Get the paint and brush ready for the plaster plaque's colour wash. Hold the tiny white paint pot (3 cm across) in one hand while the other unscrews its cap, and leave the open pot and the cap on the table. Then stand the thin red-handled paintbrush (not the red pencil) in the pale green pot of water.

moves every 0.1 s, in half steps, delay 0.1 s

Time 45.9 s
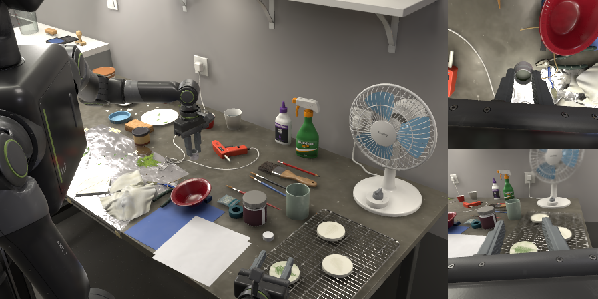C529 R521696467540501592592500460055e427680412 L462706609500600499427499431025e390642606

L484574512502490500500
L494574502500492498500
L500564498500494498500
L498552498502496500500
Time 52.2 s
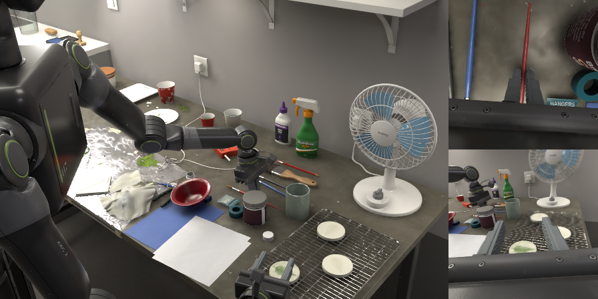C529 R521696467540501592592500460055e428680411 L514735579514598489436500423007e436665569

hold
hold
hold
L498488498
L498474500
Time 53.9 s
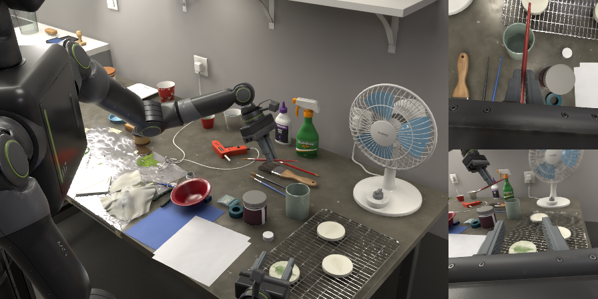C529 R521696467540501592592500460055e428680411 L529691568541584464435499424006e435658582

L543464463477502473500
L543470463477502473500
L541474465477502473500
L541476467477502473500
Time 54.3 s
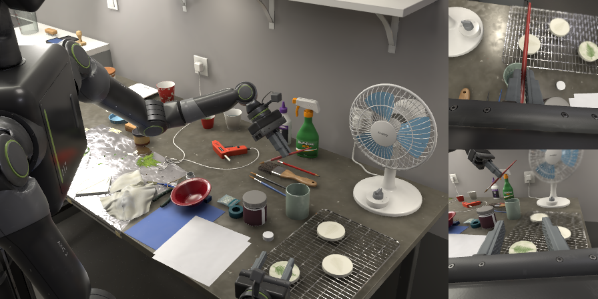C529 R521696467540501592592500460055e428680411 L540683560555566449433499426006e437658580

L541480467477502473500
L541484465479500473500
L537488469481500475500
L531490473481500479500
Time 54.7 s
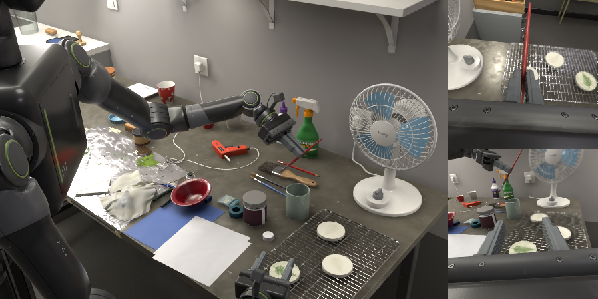C529 R521696467540501592592500460055e427680411 L549680553566544439432500426006e441659575

L525492479484500484500
L516496484490500488500
L508496490494500492500
hold
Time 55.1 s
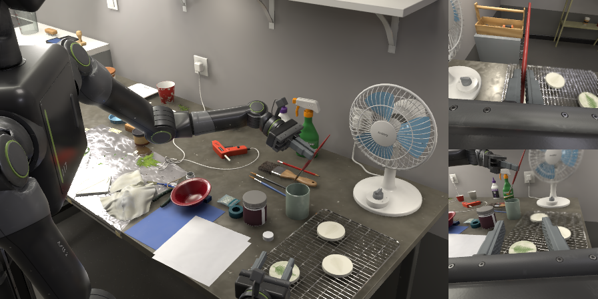C529 R521696467540501592592500460055e427680411 L555679550570530435432500427006e444659571

hold
hold
hold
L496512500
L494530500500502500500
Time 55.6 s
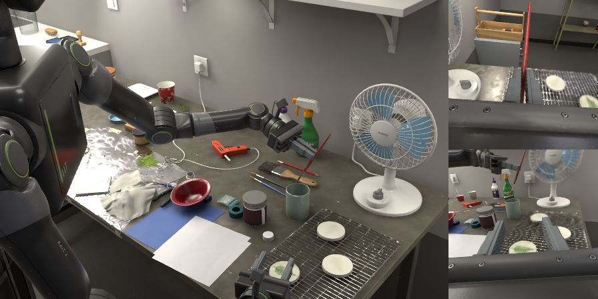C529 R521696467540501592592500460055e427680411 L555679550570529435432500427006e444659571

L492548502
L490560504
L490568504502500500500
L490566502
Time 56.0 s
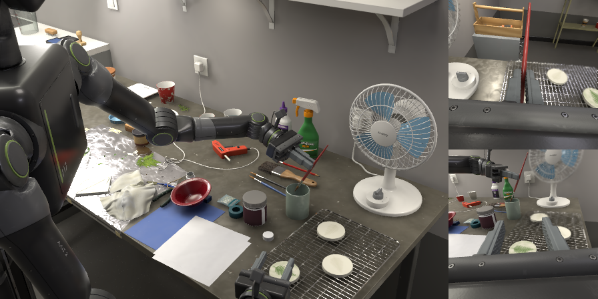C529 R521696467540501592592500460055e427680411 L554689551570529434431500427006e445660569

L492554502
L494538502
L494528500
L494520498500502500534
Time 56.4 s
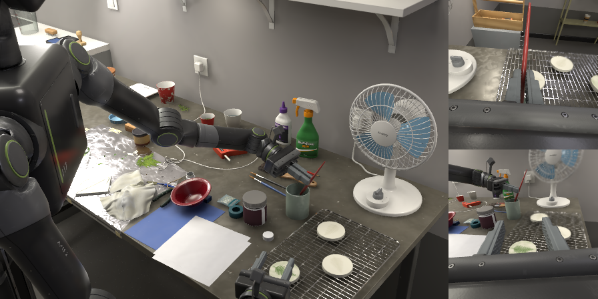C529 R521696467540501592592500460055e427680411 L553703552570529434431500427006e451658566

hold
L496498498
hold
hold
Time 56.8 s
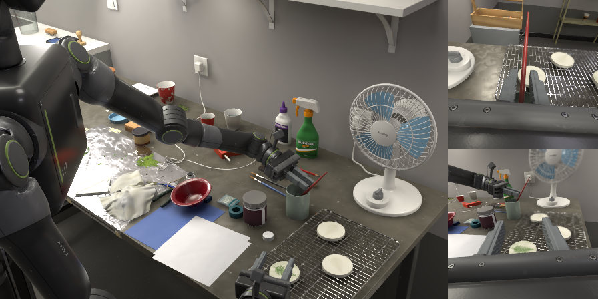C529 R521696467540501592592500460055e427680411 L553705552569529434431500428025e453656565

hold
hold
hold
hold
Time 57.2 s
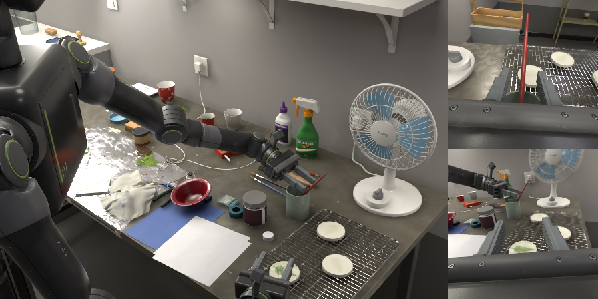C529 R521696467540501592592500460055e427680411 L552705552569529434431500428040e453656565

hold
L496494496
hold
hold
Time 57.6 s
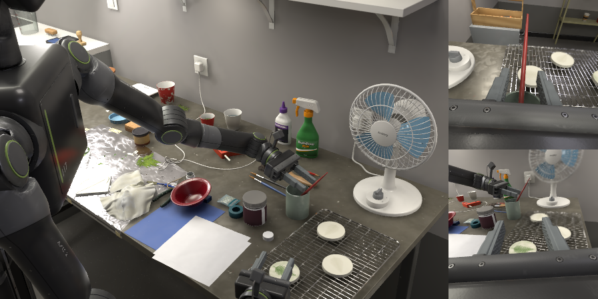C529 R521696467540501592592500460055e427680411 L552705552569529434431500428040e452657565

L486490506
L474486517
L461480531
L453472539500500500508
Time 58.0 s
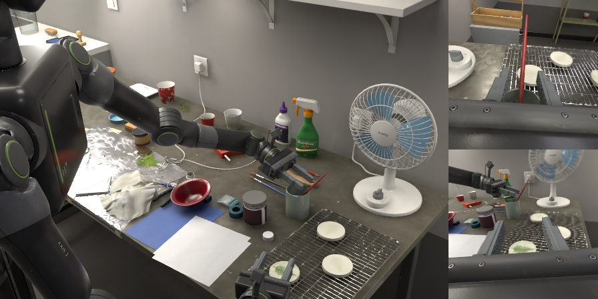C529 R521696467540501592592500460055e427680411 L549704554569529434431500428040e445660569

L447458545
L447446547500500500516
L453444541
L463448531500500500504
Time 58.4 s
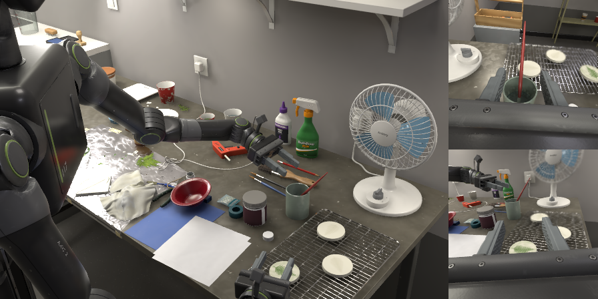C529 R521696467540501592592500460055e428680411 L538694565569530434431500428056e430662580

L473460519
L484474512
L492486506
hold
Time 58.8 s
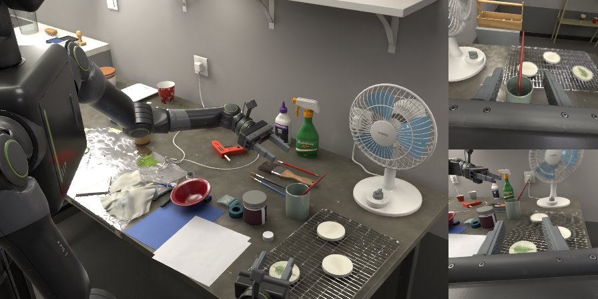C529 R521696467540501592592500460055e428680411 L533687569569530434431500428060e425660585

hold
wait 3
L498500498
hold
hold
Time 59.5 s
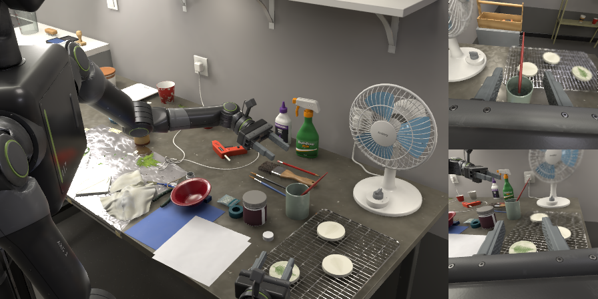C529 R521696467540501592592500460055e428680411 L533687569569530434431500428060e425660585

hold
hold
hold
hold
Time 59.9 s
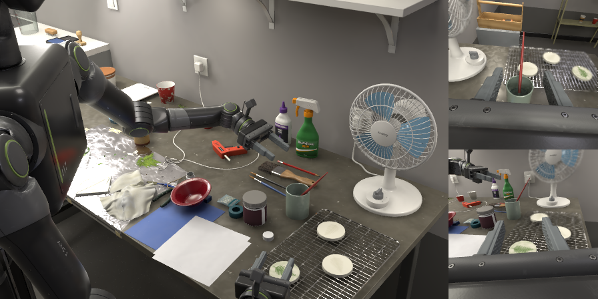C529 R521696467540501592592500460055e428680411 L533687569569530434431500428060e425660585

hold
hold
hold
hold
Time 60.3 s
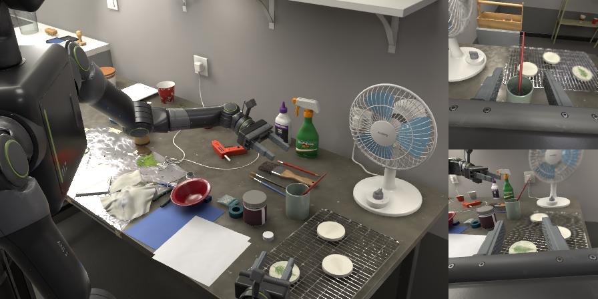C529 R521696467540501592592500460055e428680411 L533687569569530434431500428060e425660585

done
